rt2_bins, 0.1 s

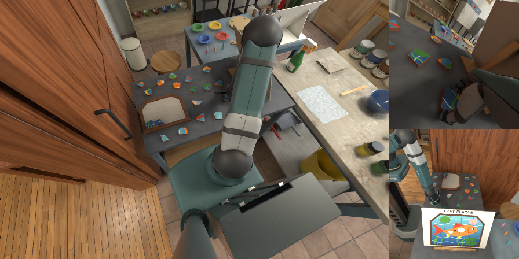R 482 -286 17, 5 5 -100, 74 -67 0, 35, tips 15 11 125, 15 78 126, 7 44 69. Base. Camera -3 148 817, 40 -17 -90, -40 -92 0

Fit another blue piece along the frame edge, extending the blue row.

0 128 128 127 127 129 130 202 128 128 128 128 128 128 128 128 128 128 128 128
